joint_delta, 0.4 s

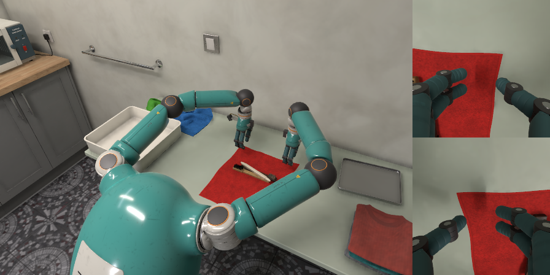R joints 131 68 -85 78 104 -93 -142, 617 -248 56, 1 0 -100, -100 0 -1, 38, tips 0 -28 145, 12 27 146, -12 27 146. L joints 143 30 -98 55 -64 87 53, 613 -25 53, 1 1 -100, 100 1 1, 37, tips 0 28 145, 12 -26 146, -12 -26 146. Torso joints 277. Base. Camera -307 -515 899, 63 48 -61, 57 -82 -6

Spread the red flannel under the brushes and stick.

R465496500507484533502501t500501500i500500500m500500500 L474504492528485465514501t500500500i500500500m500500500
